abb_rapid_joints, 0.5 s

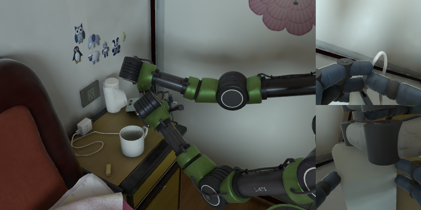R joints -20 69 34 -53 -105 -109, 748 -94 61, -11 -24 -96, -38 91 -18, 67, tips 0 -43 145, 12 40 146, -12 41 147. L joints -14 39 80 41 -105 -32, 682 -126 68, 28 -93 -22, -38 11 -92, 0, tips 0 6 125, 12 -4 132, -12 -11 133. Torso joints 150. Camera 128 825 827, 44 -69 -58, -84 -54 -1
T_ROB_R: MoveAbsJ [-20.3,69.5,33.9,-53.4,-104.7,-109.3], vmax, fine, tool0;
T_ROB_R: g_MoveTo 66.9;
T_ROB_R: Set_thumb [0.0,-43.3,145.0];
T_ROB_R: Set_index [11.5,40.5,146.4];
T_ROB_R: Set_middle [-11.5,40.9,146.7];
T_ROB_L: MoveAbsJ [-14.5,38.8,80.3,40.7,-104.5,-32.4], vmax, fine, tool0;
T_ROB_L: g_MoveTo 0.0;
T_ROB_L: Set_thumb [0.0,6.1,125.2];
T_ROB_L: Set_index [11.5,-3.6,131.7];
T_ROB_L: Set_middle [-11.5,-11.1,132.7];
Set_torso [149.9];

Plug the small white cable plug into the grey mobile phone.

T_ROB_R: MoveAbsJ [-20.3,69.4,34.1,-53.4,-104.8,-109.4], vmax, fine, tool0;
T_ROB_R: g_MoveTo 52.1;
T_ROB_R: Set_thumb [0.0,-16.6,140.0];
T_ROB_R: Set_index [11.5,19.0,143.1];
T_ROB_R: Set_middle [-11.5,19.0,142.6];
T_ROB_L: MoveAbsJ [-14.2,39.2,79.2,40.8,-104.0,-33.0], vmax, fine, tool0;
T_ROB_L: Set_thumb [0.0,-3.8,119.2];
T_ROB_L: Set_index [11.5,8.5,123.0];
T_ROB_L: Set_middle [-11.5,1.0,123.7];
